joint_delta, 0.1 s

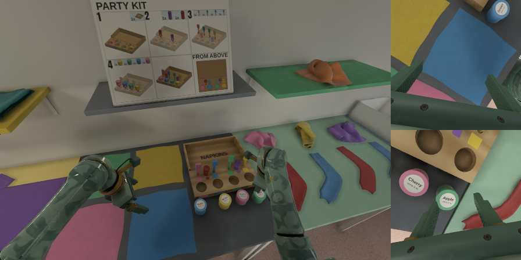R joints 7 2 12 107 128 126 81, 388 -354 108, 13 -19 -97, 63 -74 23, 61. L joints 26 28 -37 110 83 -112 13, 407 123 170, 11 -32 -94, -94 -35 1, 110. Torso joints 445. Base. Head -12 42. Camera 116 -17 709, 73 -16 -67, -21 -98 0

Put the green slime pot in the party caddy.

R515490527488485539536503 L500501500501501499501500 B500500500
